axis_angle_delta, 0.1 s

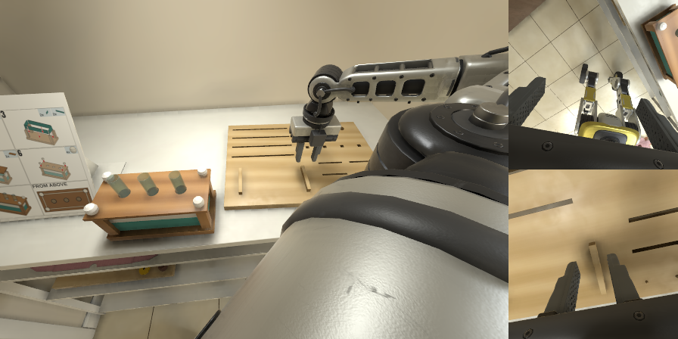R 244 -462 931, 0 0 -100, -72 -70 0, 34. L 365 171 1254, 0 0 -100, 0 -100 0, 110. Base. Head -49 48. Camera 91 -59 1329, 44 -51 -74, -76 -65 0

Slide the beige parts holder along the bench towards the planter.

right position: 0.0 0.0 -3.3; gripper: 2.8
left position: 0.0 0.0 0.0
base: 0.0 0.0 0.0
